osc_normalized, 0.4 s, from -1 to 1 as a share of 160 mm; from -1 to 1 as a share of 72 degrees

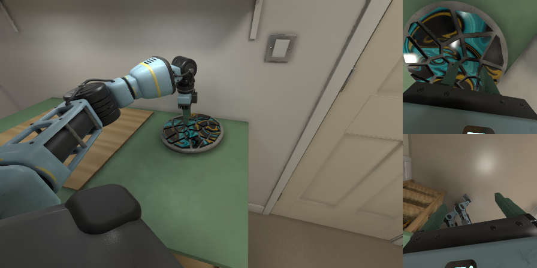R 307 -459 142, 0 0 -100, -50 -87 0, 110. L 611 477 61, 0 0 -100, 81 58 0, 49. Base. Head 40 38. Camera 205 55 422, 60 51 -61, 64 -77 0

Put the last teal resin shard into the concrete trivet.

[0.000, 0.000, 0.000, 0.000, 0.000, 0.000, -1.00, -0.307, 0.312, 0.121, 0.002, 0.000, -0.008, -0.14, 0.000, 0.000, 0.000, 0.000, 0.000]
